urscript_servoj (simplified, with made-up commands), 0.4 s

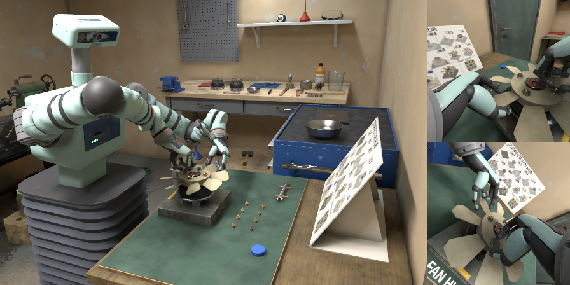R joints 113 39 -96 128 88 -93 144, 396 -1 137, 0 0 -100, 100 7 0, 1, tips 15 30 90, 15 48 91, 5 38 53. L joints 38 42 -23 114 92 -78 63, 463 75 120, -26 -59 -76, -92 40 0, 19, tips 13 -17 104, 13 -62 106, 5 -36 63. Torso joints 245. Base. Camera 885 -912 583, -37 87 -32, 93 37 -4
right: servoj([1.9799, 0.6741, -1.6713, 2.2258, 1.5397, -1.6217, 2.5181])
right: rq_move(253)
right: set_thumb([0.015, 0.030, 0.090])
right: set_index([0.015, 0.048, 0.091])
right: set_middle([0.005, 0.038, 0.053])
left: servoj([0.6701, 0.7286, -0.3981, 1.9973, 1.6035, -1.3621, 1.0924])
left: rq_move(195)
left: set_thumb([0.013, -0.017, 0.104])
left: set_index([0.013, -0.062, 0.106])
left: set_middle([0.005, -0.036, 0.063])
set_torso([0.245])
set_base([0.000, 0.000, 0.0000])

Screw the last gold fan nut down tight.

right: servoj([1.7673, 0.8950, -1.5387, 2.2337, 1.3287, -1.0959, 1.4359])
right: rq_move(240)
right: set_thumb([0.015, 0.026, 0.090])
right: set_index([0.015, 0.050, 0.091])
right: set_middle([0.005, 0.037, 0.053])
left: servoj([0.6707, 0.7317, -0.3963, 2.0006, 1.6073, -1.3635, 1.0943])
left: rq_move(205)
left: set_thumb([0.012, -0.019, 0.104])
left: set_index([0.013, -0.058, 0.105])
set_base([0.000, 0.000, 0.0002])
